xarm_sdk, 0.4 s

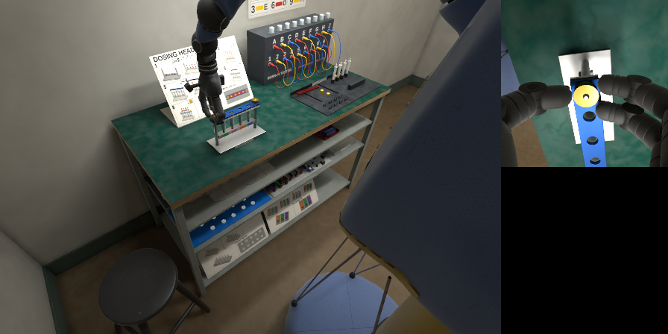R 727 95 940, 0 -1 -100, 97 -26 0, 24, tips 0 -24 158, 15 22 160, -15 23 160. Base. Camera 25 554 1474, 54 -49 -68, -67 -74 -1
arm.set_servo_cartesian([727.4, 94.9, 940.1, 179.9, 0.7, 74.9])
arm.set_gripper_position(136)
arm.move_thumb(0.0, -24.2, 158.2)
arm.move_index(15.2, 22.3, 160.1)
arm.move_middle(-15.2, 23.0, 159.9)
base.move(0.0, 0.0, 0.0)

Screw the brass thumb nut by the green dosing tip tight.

arm.set_servo_cartesian([727.9, 95.8, 939.9, 180.0, 0.3, 58.0])
arm.set_gripper_position(92)
arm.move_thumb(0.0, -23.9, 158.4)
arm.move_index(15.2, 16.8, 159.7)
arm.move_middle(-15.2, 14.7, 160.0)
